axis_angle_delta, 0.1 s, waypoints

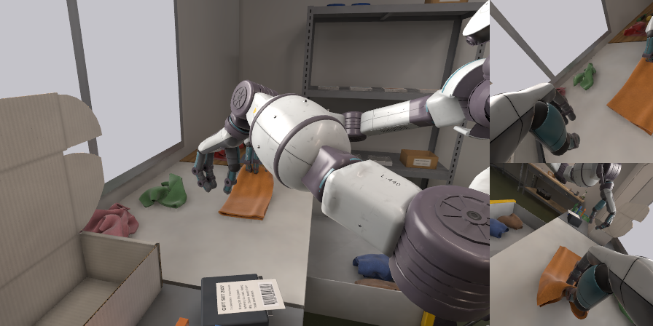R 785 -186 893, 1 4 -100, 5 100 4, 2, tips 22 51 151, 30 74 155, 6 72 154. L 807 182 965, -1 0 -100, -95 30 0, 29, tips 21 -33 153, 30 -83 154, 6 -83 154. Base. Camera 572 897 1273, 22 -93 -31, -97 -23 1

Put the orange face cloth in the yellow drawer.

right position: 0.0 0.3 1.7; rotation: 0.86 0.49 0.14 0.1; gripper: 0.0; thumb: 0.2 1.8 -0.7; index: 0.0 -1.7 -0.6; middle: 0.0 -0.8 -0.3
left position: 0.0 -0.1 0.0; gripper: 2.9; thumb: 0.0 0.0 0.0; index: 0.0 0.0 0.0; middle: 0.0 0.0 0.0
base: -0.1 0.0 0.0
